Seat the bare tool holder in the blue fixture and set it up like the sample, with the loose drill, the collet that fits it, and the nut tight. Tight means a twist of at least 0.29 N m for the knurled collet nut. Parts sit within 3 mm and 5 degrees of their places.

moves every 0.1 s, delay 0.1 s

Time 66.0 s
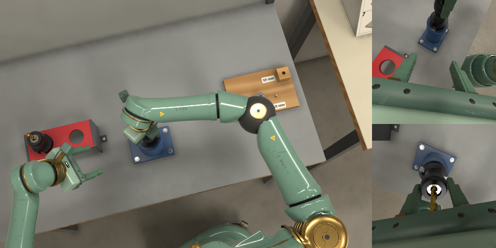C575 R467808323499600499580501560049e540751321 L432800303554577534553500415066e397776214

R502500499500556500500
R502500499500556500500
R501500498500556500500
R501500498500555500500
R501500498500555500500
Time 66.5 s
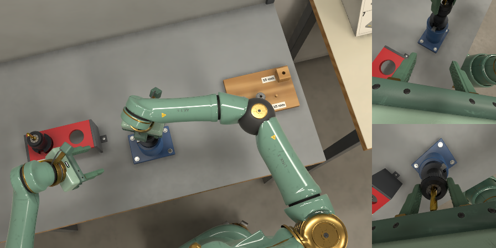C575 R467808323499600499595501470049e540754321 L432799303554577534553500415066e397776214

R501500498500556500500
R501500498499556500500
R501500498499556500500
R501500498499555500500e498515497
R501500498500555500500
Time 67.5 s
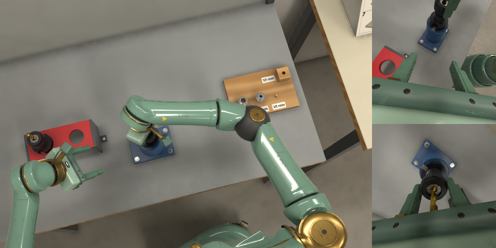C575 R467809324499600500455499411049e539764319 L432799303554577534553500415066e397776214

R501499499500500500500
hold
hold
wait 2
R501499499500499500512
hold
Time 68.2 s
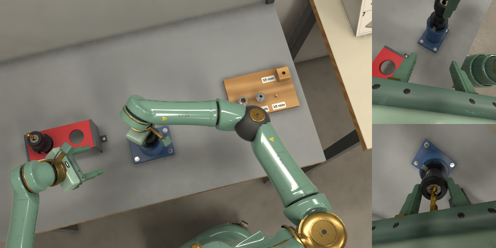C575 R467809324499600499454499411055e539764319 L432799303554577534553500415066e397776214

hold
hold
R500500499500489500500
R500500498500467500500
R500500499501451500500
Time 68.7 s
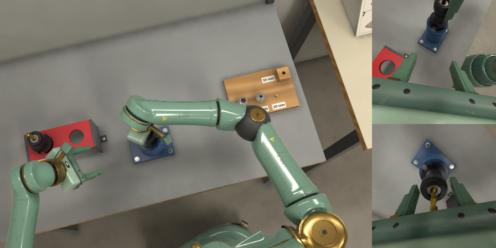C575 R467809323499600499467499406061e539764319 L432799303554577534553500415066e397776214

R500500499501445500500
R501500499500445500500
R501499500500445500500
R501499500500444500500
R500499500500445499500
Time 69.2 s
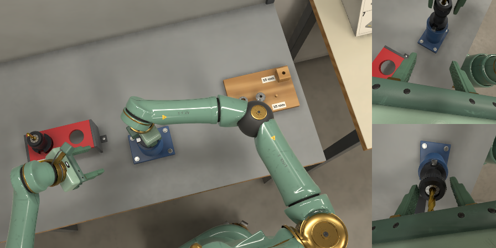C575 R467809323499600499571500430061e540757321 L432799303554577534553500415066e397776214

R500499500500445499500
R501499500500445500500
R501499500500445500500
R501499500500445500500
R500499500500445500500e500495500
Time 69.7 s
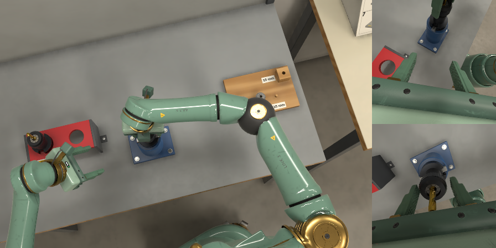C575 R467809323500600499599500516061e540752321 L432799303554577534553500415066e397776214

R500499500500444500500
R500500500500444500500
R500499500500445500500
R501499500500445500500
R501499500500445500500
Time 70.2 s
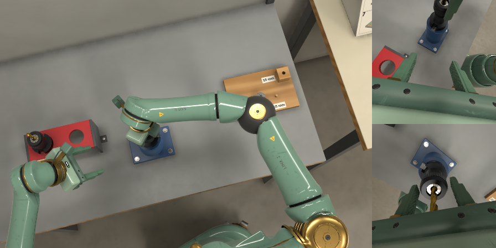C575 R467809323500600499536501593061e539748320 L432799303554577534553500415066e397776214

R500500500500445500500
R500499499500445500500
R500499499500445500500
R501499500500445500500
R500499500500444500500
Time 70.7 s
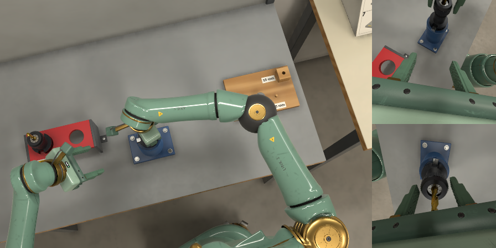C575 R467809323499600500437500578061e539744320 L432799303554577534553500415066e397776214

R500500500500444500500
R500500500500455500500
R501499499500477500500
hold
hold
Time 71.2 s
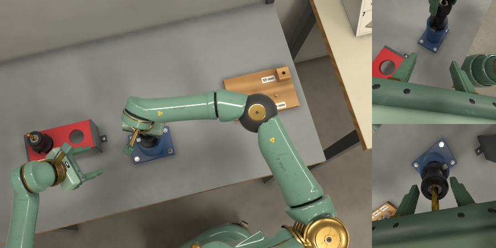C575 R467809323499600500401499516061e539741319 L432799303554577534553500415066e397776214

R500500500
R500500500500500500481
hold
hold
hold
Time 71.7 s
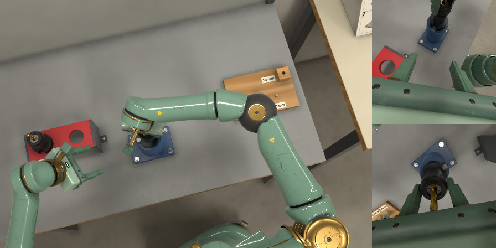C575 R467809323499600500401499516049e539742319 L432799303554577534553500415066e397776214

R501500499500511500500
R501500499500533500490e501506501
R501500499500549500500
R501500500500555500500
R501500500500556500500
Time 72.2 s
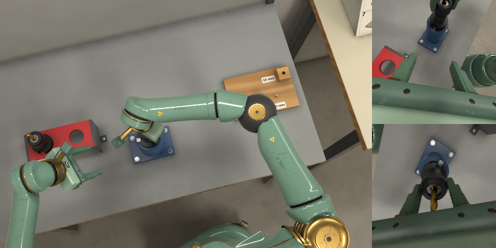C575 R467809323499600500430500571049e539744320 L432799303554577534553500415066e397776214

R501500500500556501500
R501500500500556501500
R501500500500556500500
R502500500500555500500
R502500499500555500500
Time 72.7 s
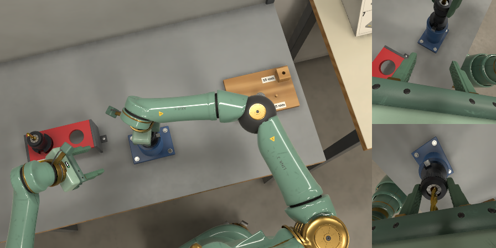C575 R467809323499600499526501596049e539747320 L432799302554577534553500415066e397776214

R502500499500556500500e503512502
R502500499500556500500
R502500499500555500500
R502500499500555500500
R502500499500555500500
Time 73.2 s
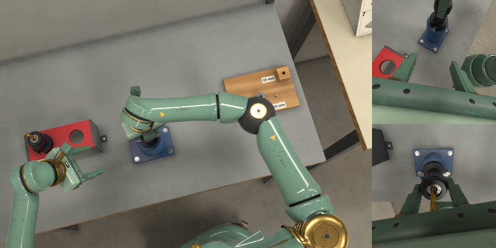C575 R467809323499600499597501526049e540752321 L432799303554577534553500415066e397776214

R502500499500556500500
R502500499500556500500
R502500499500556500500
R501500498500556500500
R501500498500555500500
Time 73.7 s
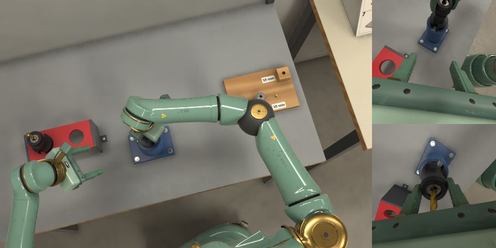C575 R467809323499600499577501437049e540756321 L432799303554577534553500415066e397776214

R501500498500555500500
R501500498499556500500
R501500498499556500500e499516497
R501500498500555500500
R501500498500544500500
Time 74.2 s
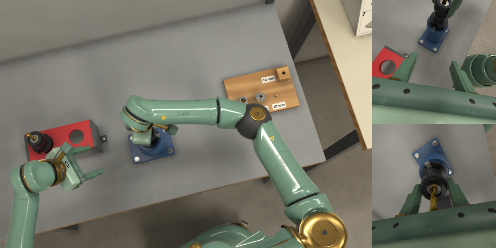C575 R467809324499600499474499403049e539763320 L432799303554577534553500415066e397776214

R501500498500523500500
R501500498500507500500
hold
hold
R501499499500500500500
hold
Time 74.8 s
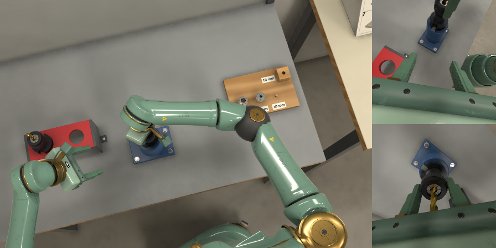C575 R467809324499600499454499411049e539764319 L432799303554577534553500415066e397776214

hold
hold
R501499499500499500512
hold
hold
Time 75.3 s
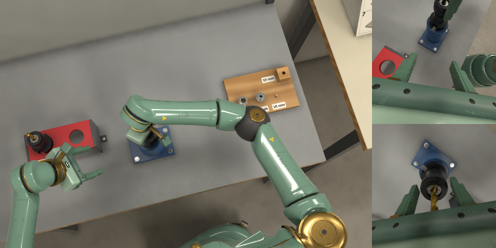C575 R467809324499600499454498411061e539764319 L432799303554577534553500415066e397776214

hold
R500500499501493500500
R500500499501473500500
R500500499500456500500
R501499499500450500500
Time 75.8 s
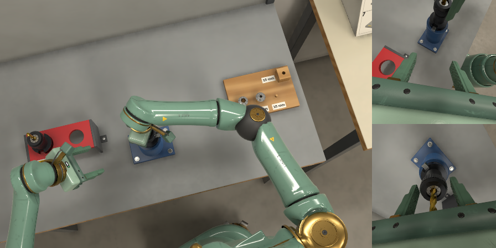C575 R467809323499600500489499401061e539762320 L432799303554577534553500415066e397776214

R501499499500449500500
R501499500500449500500
R501500500500449500500
R500499500500449500500
R500499500501449500500
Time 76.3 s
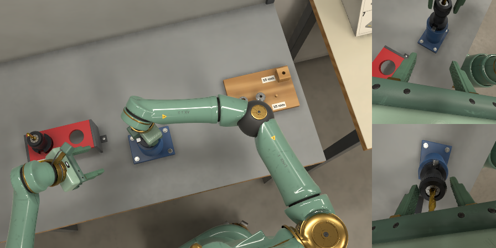C575 R467809323499600499568500427061e540757321 L432799303554577534553500415066e397776214

R500499500501449500500
R501499500500449500500
R500499500500449500500
R500500500500449500500
R500499499501449500500e499495500
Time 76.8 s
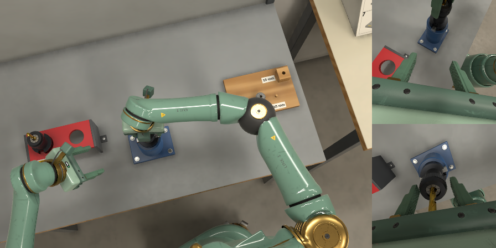C575 R467809323499600499597501524061e540751321 L432799303554577534553500415066e397776214

R501499500501449500500
R501499500500449500500
R501499500500449499500
R500500500500449500500
R500499500500449500500
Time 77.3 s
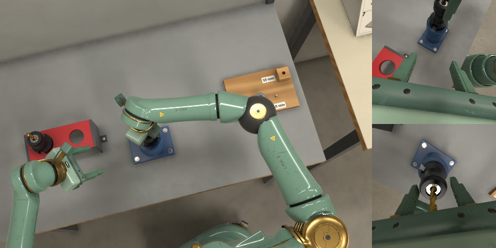C575 R467809323499600499535501594061e539748320 L432799303554577534553500415066e397776214

R501499500500449500500
R500499499500449500500
R500499499500449500500
R500500500501449500500
R500499500501449500500
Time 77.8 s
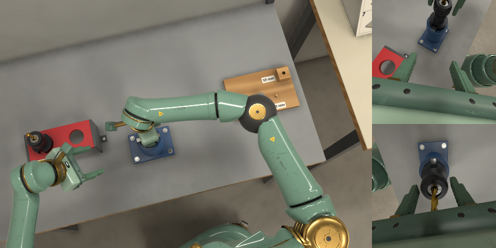C575 R467809323499600500443499582061e539744320 L432799303554577534553500415066e397776214

R501499500500449500500
R500499500500449500500
R501500500500455499500
R500500499500474499500
R500499499500492500500
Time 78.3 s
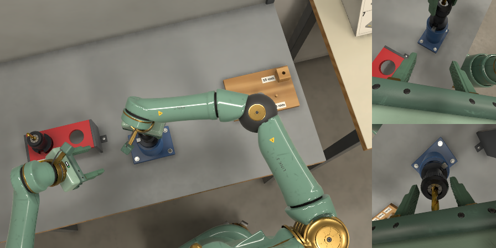C575 R467809323499600500401499517061e539742319 L432799303554577534553500415066e397776214

hold
hold
R501500500500500500481
hold
hold
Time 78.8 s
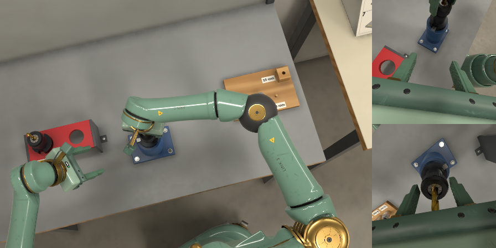C575 R467809324499600500401499515049e539741319 L432799303554577534553500415066e397776214

R501500499
R501500499500507500500
R501500499500528500500e501506501
R501500499500547500490
R501500499499555500500
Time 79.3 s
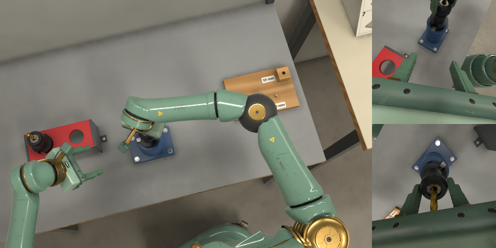C575 R467809324499600500414499551050e539743320 L432799303554577534553500415066e397776214

R501500500499556501500
R501500500500556501500
R501500500500556500500
R501500500500555500500
R501500500500556500500
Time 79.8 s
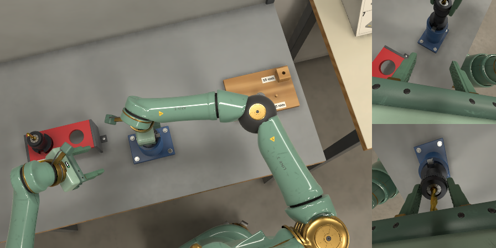C575 R467809323500600499491501600050e539745320 L432799302554577534553500415066e397776214

R501500500500556501500
R501500500500556501500
R501500500500555500500e501511501
R501500500500555500500
R502500500500556500500
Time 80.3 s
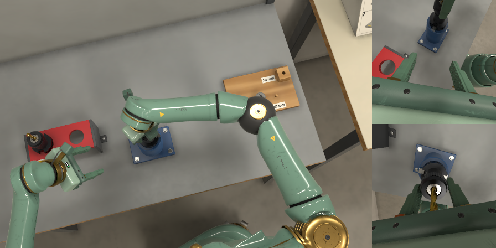C575 R467809323499600499587501549050e540751321 L432799303554577534553500415066e397776214

R502500500500556500500
R502500500500556500500
R502500499500556500500
R502500499500555500500
R502500499500555500500
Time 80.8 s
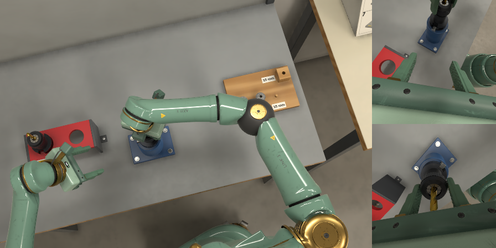C575 R467809323499600499591501458050e540754321 L432799303554577534553500415066e397776214

R502500499500556500500
R502500499500556500500
R501500499500555500500e500515498
R501500498500555501500
R501501498500556501500
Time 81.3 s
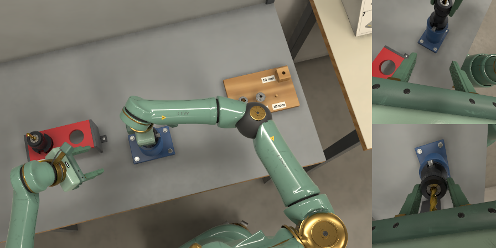C575 R467809323499600500499500400050e539761320 L432799303554577534553500415066e397776214

R501501499499549501500
R501501499500528500500
R501500498500509500500
hold
hold
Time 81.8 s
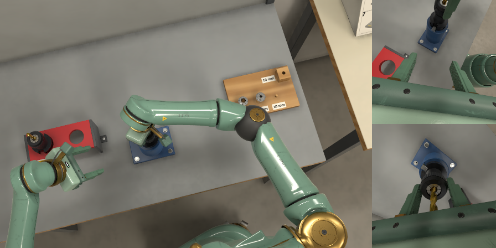C575 R467809324499600499455499411050e539764319 L432799303554577534553500415066e397776214

R501499499500500500500
hold
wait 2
R501499499500499500512
hold
hold
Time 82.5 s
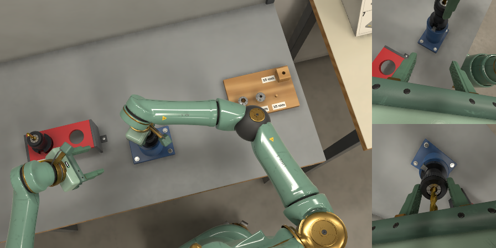C575 R467809324499600499454498411061e539764319 L432799303554577534553500415066e397776214

hold
R500500499501496500500
R500500499501477500500
R501500499500457500500
R501500499500448500500
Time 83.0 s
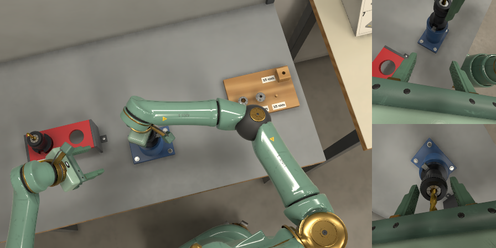C575 R467809323499600499486499401062e540762320 L432799303554577534553500415066e397776214

R500500499500446500500
R500499500500446500500
R501499500500447500500
R501499500500447500500
R501499500501447500500
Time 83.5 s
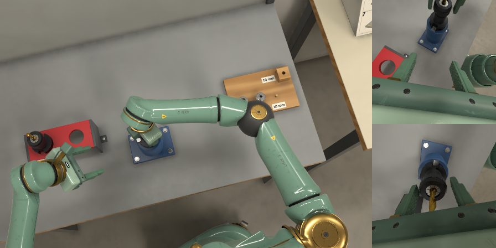C575 R467809323499600499576500436062e540756321 L432799303554577534553500415066e397776214

R500499500501446500500
R500499499500447500500
R500499499500447500500
R500499500500446500500
R501500500500446499500e498495499
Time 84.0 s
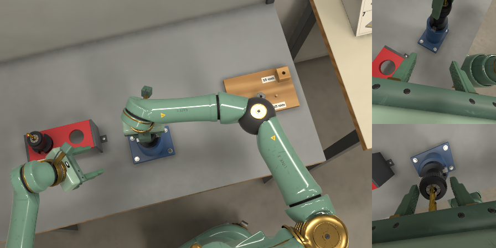C575 R467809323499600499595501531062e540751321 L432799303554577534553500415066e397776214

R501499500501447500500
R500499500501447500500
R500499500500447500500
R500499499500446500500
R501499500500446500500
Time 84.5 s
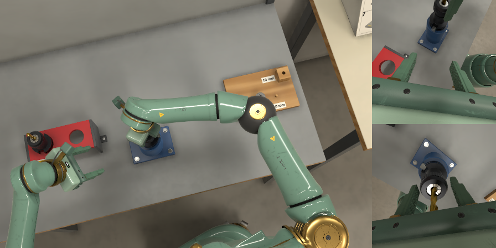C575 R467809323499600500535501594062e539748320 L432799303554577534553500415066e397776214

R501500500500447500500
R500500500500447500500
R500499499500446500500
R500499499500447500500
R501499499501447500500
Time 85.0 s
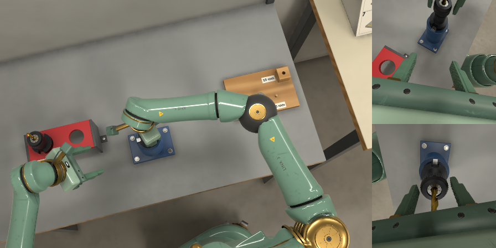C575 R467809323499600500432500573062e539743320 L432799303554577534553500415066e397776214

R501499500501446500500
R501499500500446499500
R500499500500447499500
R500500499500447500500
R500500499500450500500e500500500
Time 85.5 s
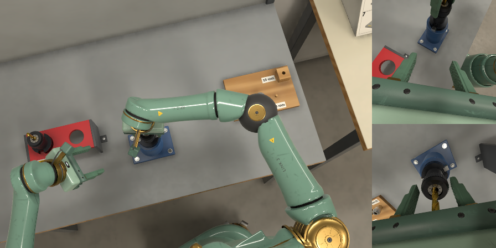C575 R467809323499600500400499491062e539741319 L432799303554577534553500415066e397776214

R500499500500468500500
hold
hold
hold
R501500499500500500481
hold
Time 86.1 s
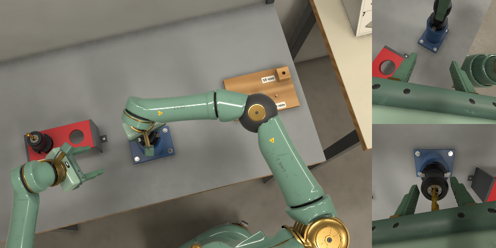C575 R467809323499600499411498455062e539741319 L432799303554577534553500415066e397776214

hold
hold
R501500500500512500500
R501500501500533500500
R501500501500547500490
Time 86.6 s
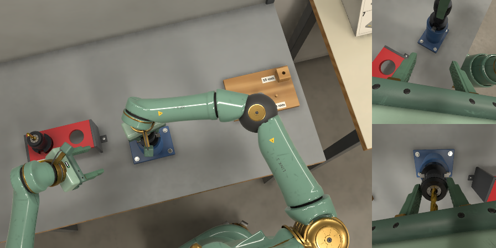C575 R467809323499600499408498460049e539741319 L432799302554577534553500415066e397776214

R501500501500552500500
R501500501500553500500
R502500501500552500500
R502500501500553500500
R502500501500553500500
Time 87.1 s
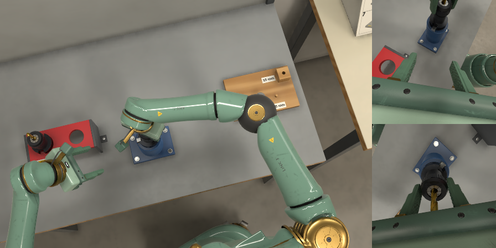C575 R466809323499600500413499550049e539743320 L432799302554577534553500415066e397776214

R503500500500552500500
R503500500500552500500e503508502
R503500500500553500500
R503500500500553500500
R503500500500553500500
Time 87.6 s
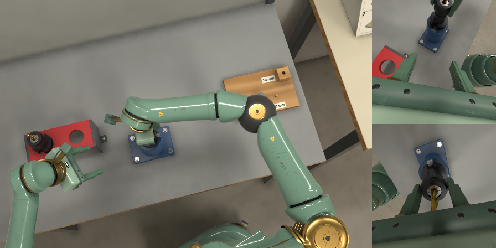C575 R466809323499600500493500600049e539746320 L432799303554577534553500415066e397776214

R503500499500553500500
R503500499500553500500
R503500499499553500500
R503500499499552500500
R503500498500552499500
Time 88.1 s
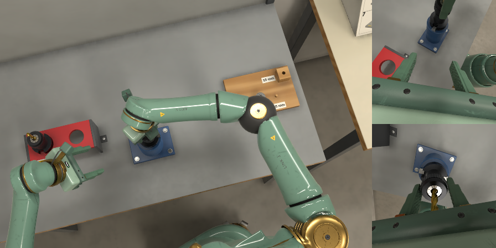C575 R467809324498600499579502562049e540749321 L432799303554577534553500415066e397776214

R502500498500553499500e500511500
R502500498499553500500
R502500498499553500500
R502500498500552500500
R501500497500550500500
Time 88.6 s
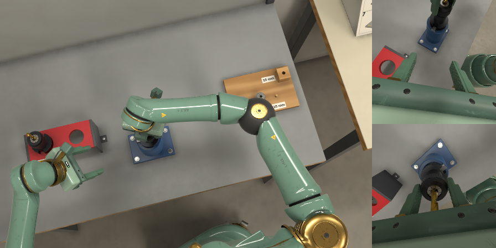C575 R467809324499600499592501460049e540755321 L432799303554577534553500415066e397776214

R501500497499547500500
R501500498499543500500
R500500498500539500500
R500500497500535500500
R500500497500531500500
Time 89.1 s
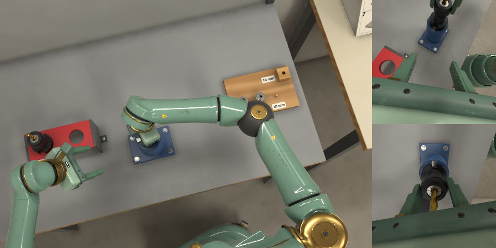C575 R467809324499600500536500407049e540759320 L432799303554577534553500415066e397776214

R501500497499528500500
R501500498499524501500
R501500498499517500500
R501500498500509500500
hold
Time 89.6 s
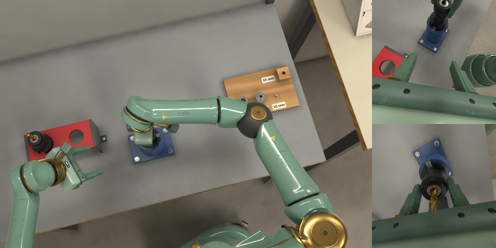C575 R467810324499600499499499400050e540760320 L432799303554577534553500415066e397776214

hold
R500499499500500500500
hold
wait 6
R500499499500500500521
hold
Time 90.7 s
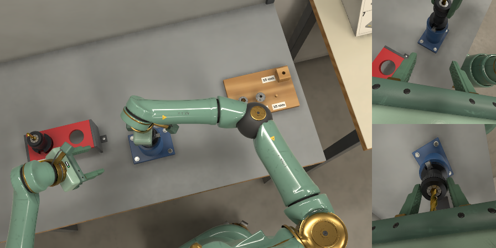C575 R467810324499600499499499400052e540760320 L432799303554577534553500415066e397776214

hold
R501493500500502500500
R502482501
R504469501500501501500
R506459501500499503500
